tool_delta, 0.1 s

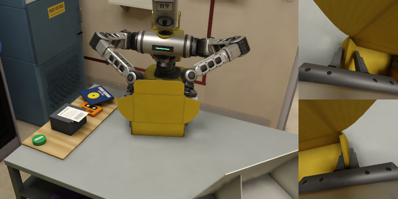R -63 903 1217, -3 88 -48, -100 -1 6, 9. L 151 878 1202, -14 86 -49, -99 -13 5, 33. Camera 933, 1 54 84, 100 -1 0

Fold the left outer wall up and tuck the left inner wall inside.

R498495503501503500497 L498501503513500508495
